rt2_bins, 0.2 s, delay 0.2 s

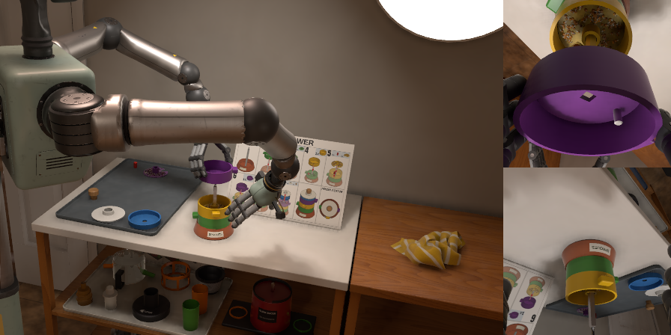R 604 -84 168, -4 54 -84, -100 -7 0, 126, tips 0 -75 145, 23 74 147, 0 74 147, -23 74 147. L 590 127 226, 7 -41 -91, 99 15 0, 104, tips 0 62 145, 23 -57 147, 0 -60 147, -23 -56 147. Base. Camera -217 -1292 937, 51 76 -39, 84 -53 6

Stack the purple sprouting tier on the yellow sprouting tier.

0 128 128 128 128 128 128 0 128 128 128 128 128 128 128 128 128 128 128 128 129 128 118 128 128 132 75 128 128 128 128 128 128 128 128 128 128 128 128 128 128 128
